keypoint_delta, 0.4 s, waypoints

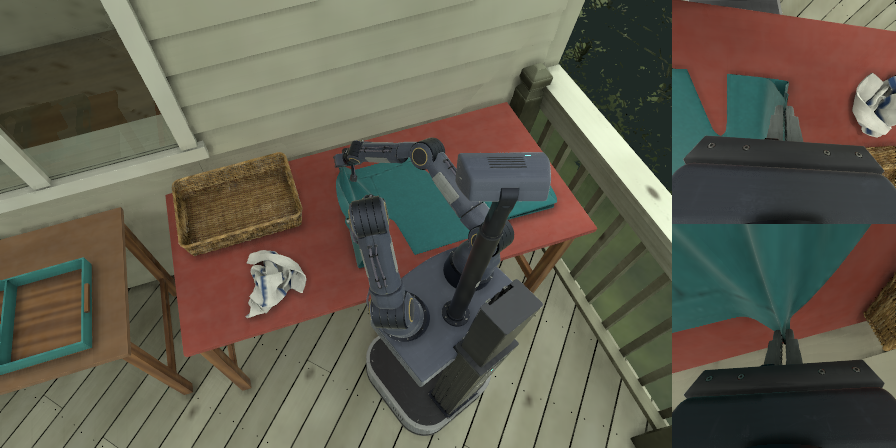R -78 1521 1235, -31 85 43, -94 -21 -27, 5. L 5 1441 803, -14 99 -5, -95 -15 -27, 3. Base. Camera 2403, -6 85 52, 100 7 0

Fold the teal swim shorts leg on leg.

R514493506485498494495498497 L529482511497500499488500496 B500500500
